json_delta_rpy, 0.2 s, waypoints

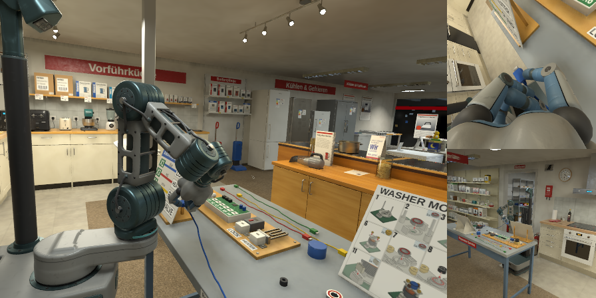R 384 72 166, -7 72 -69, 7 -68 -73, 0, tips 0 21 129, 16 0 155, 0 -19 96, -17 0 155. Base. Camera 147 -696 467, 43 89 -15, 90 -43 5

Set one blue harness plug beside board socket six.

{"arm": {"position": {"x": -1.3, "y": 16.9, "z": 10.8}, "rotation": {"roll": 0.5, "pitch": 0.0, "yaw": 0.0}, "thumb": {"thumb_x": 0.0, "thumb_y": 7.7, "thumb_z": -8.1}, "index": {"index_x": -18.6, "index_y": 0.0, "index_z": -10.9}, "middle": {"middle_x": 0.0, "middle_y": -4.7, "middle_z": 1.9}, "ring": {"ring_x": 18.7, "ring_y": 0.0, "ring_z": -10.9}}}
